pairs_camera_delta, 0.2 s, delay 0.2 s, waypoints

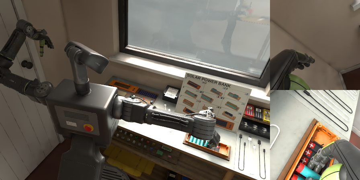R 436 318 1193, -22 69 69, 85 48 -20, 13, tips 16 32 124, 24 60 126, 7 60 125, -10 43 56, -22 42 51. L -575 -256 1291, -3 79 62, -24 59 -77, 96, tips 15 12 123, 21 -106 124, 4 -106 125, -13 -107 122, -28 -104 102. Base. Camera 1006, 3 -79 -62

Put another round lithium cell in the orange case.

R: position x=+0 y=+0 z=+0 rotation rx=+0.6 ry=+0.2 rz=-0.3 grip=+8 thumb thumb_x=+0 thumb_y=-5 thumb_z=+0 index index_x=+0 index_y=+5 index_z=+0 middle middle_x=+0 middle_y=+5 middle_z=+0 ring ring_x=+0 ring_y=+0 ring_z=+0 little little_x=+1 little_y=-1 little_z=+1 | L: position x=+0 y=+0 z=+0 | base forward=+0 left=+0 turn_left=+0.0
